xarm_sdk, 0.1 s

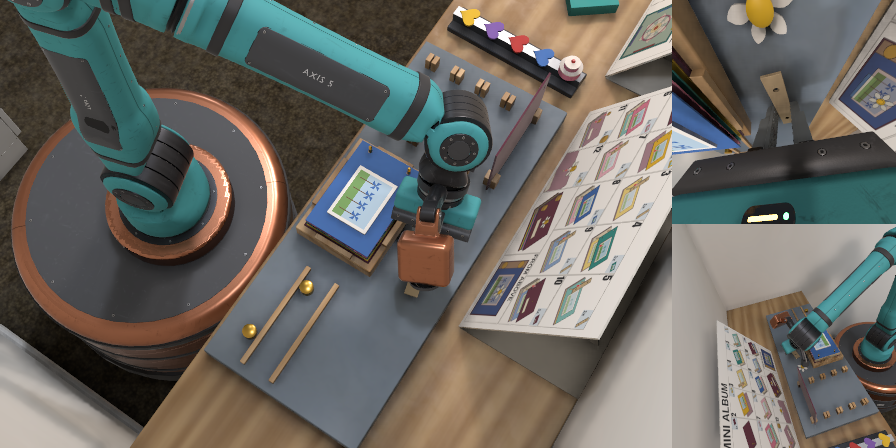R 587 -182 49, -9 -50 -86, 98 -19 0, 19. Base. Camera 584 -568 1140, -11 36 -93, 98 17 -5
arm.set_servo_cartesian([586.6, -182.4, 48.5, 180.0, 30.4, 79.3])
arm.set_gripper_position(145)
base.move(0.0, 0.0, 0.0)

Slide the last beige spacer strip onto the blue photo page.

arm.set_servo_cartesian([584.3, -177.5, 77.4, 180.0, 30.4, 88.2])
arm.set_gripper_position(3)
base.move(0.0, -0.1, 0.0)
